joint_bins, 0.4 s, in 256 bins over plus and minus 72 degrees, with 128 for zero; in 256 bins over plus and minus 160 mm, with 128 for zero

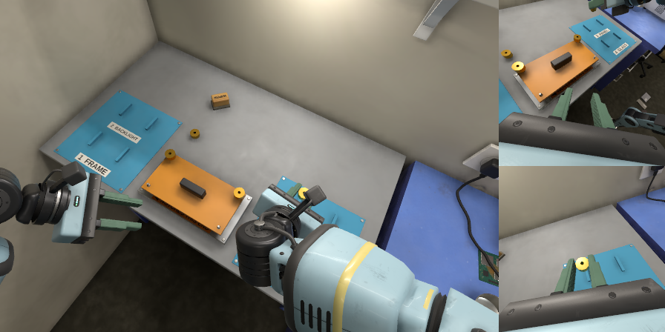R joints 87 21 -120 94 14 -75 -60, 554 -143 99, 79 -19 -58, -23 -97 0, 24. L joints 5 4 1 119 42 -85 127, 380 143 101, 36 -62 -70, -86 -50 0, 36. Torso joints 499. Base. Camera 309 -101 624, 44 14 -89, 39 -92 4

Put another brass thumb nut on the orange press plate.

122 115 126 140 126 106 135 29 128 128 128 128 128 128 128 82 128 128 128 128
